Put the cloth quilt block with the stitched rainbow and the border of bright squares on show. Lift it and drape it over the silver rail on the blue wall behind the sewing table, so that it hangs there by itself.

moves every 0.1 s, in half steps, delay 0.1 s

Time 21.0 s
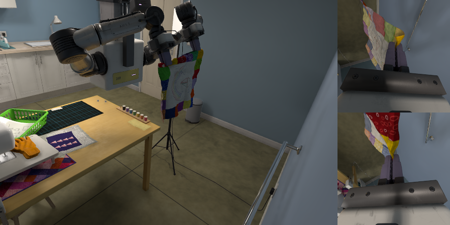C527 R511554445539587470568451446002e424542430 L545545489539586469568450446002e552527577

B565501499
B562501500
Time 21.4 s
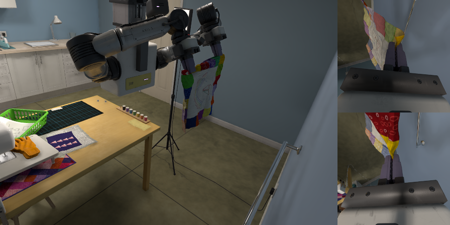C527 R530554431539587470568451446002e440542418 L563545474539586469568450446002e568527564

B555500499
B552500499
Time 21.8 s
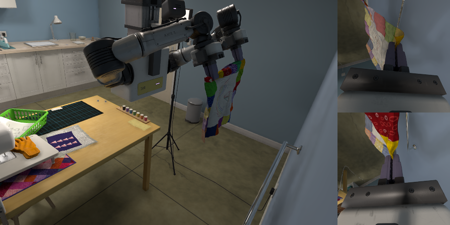C527 R548554416539587470568451446002e458542404 L582545460539586469568450446002e586527550

B544501500
B541501500
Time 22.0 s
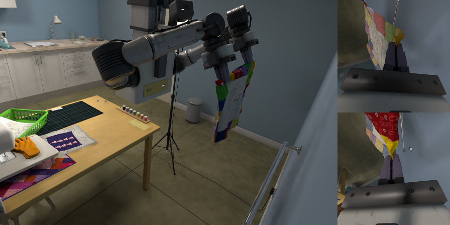C527 R556554410539587470568451446002e466542398 L590545454539586469568450446002e594527544

B537500500
B534500500
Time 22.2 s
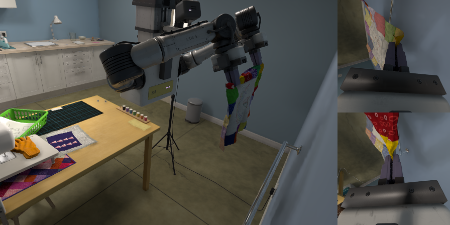C527 R564554404539587470568451446002e476542390 L598545447539586469568450446002e604527536

B531501499
B528500500
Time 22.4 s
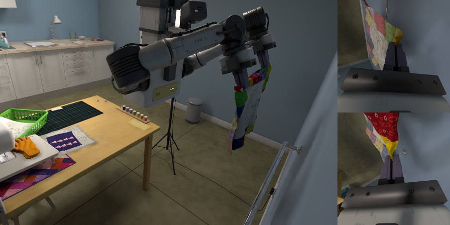C527 R569554399539587470568451446002e481542386 L603545443539586469568450446002e609527532

B524500500
B520501500
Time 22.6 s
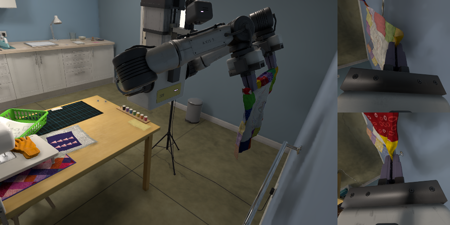C527 R574554396539587470568451446002e485542383 L608545439539586469568450446002e613527528

R500504500 B516500500
B513500500
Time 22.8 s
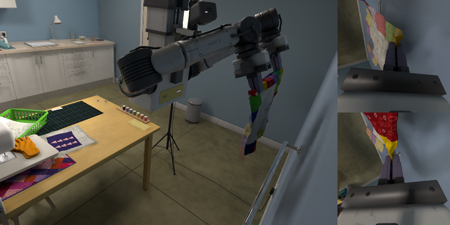C527 R577554394539587470568451446002e487542382 L610545438539586469568450446002e615527527

B510500500
B506500500
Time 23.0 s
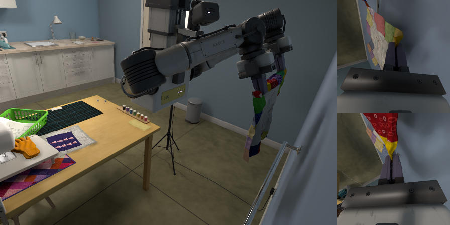C527 R579553392539587470568451446002e489542380 L612545436539586469568450446002e617527526

hold
hold
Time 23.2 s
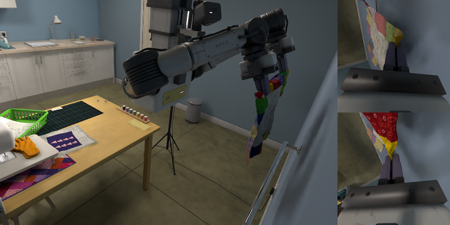C527 R580554391539587470568451446002e490542379 L614545435539586469568450446002e618527525

hold
hold
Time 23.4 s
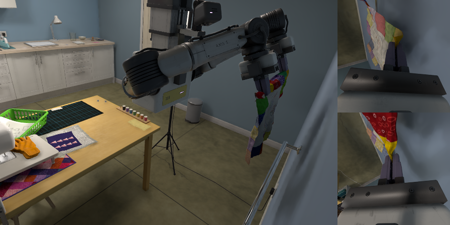C527 R580554391539587470568451446002e490542379 L614545435539586469568450446002e618527525

hold
R500500500500500500500 L500500500500500500500
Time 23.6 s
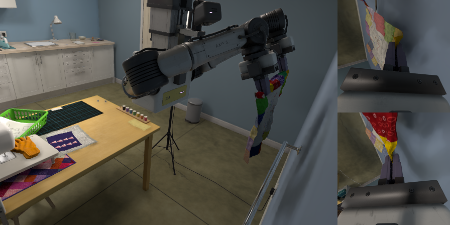C527 R580554391539587470568451446002e490542379 L614545435539586469568450446002e618527525

hold
hold
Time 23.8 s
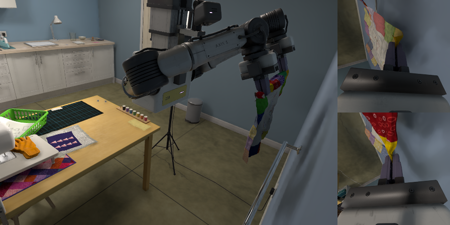C527 R580553391539587470568451446002e490542379 L613545435539586469568450446002e618527524

hold
hold
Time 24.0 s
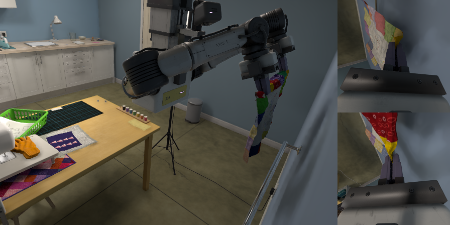C527 R580553391539587470568451446002e490542379 L613545435539586469568450446002e618527524

hold
hold
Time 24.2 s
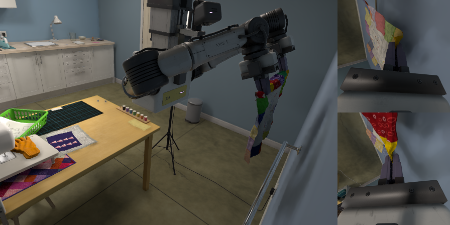C527 R580553391539587470568451446002e490542379 L613545435539586469568450446002e618527524

hold
R506500495 L507500496
R512496490 L514496491
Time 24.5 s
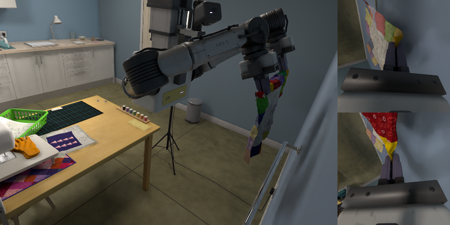C527 R580553391539587470568451446002e490542379 L614544434539586469568450446002e618527524

R520494483 L524494485
R526494478 L530494480
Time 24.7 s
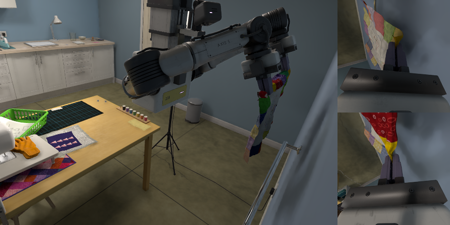C527 R582552390539587470568451446002e491542379 L615544433539586469568450446002e618527524

R535496473 L538496473
R541498468 L543496467
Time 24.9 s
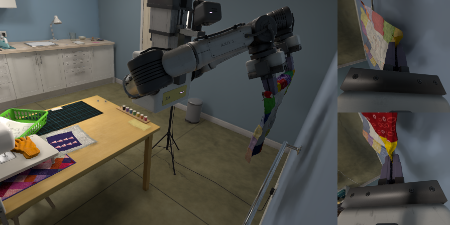C527 R585551388539587470568451446002e493541380 L618543431539587469568450446002e617528522

R549500462497500500500 L550498460
R553500458 L556498458
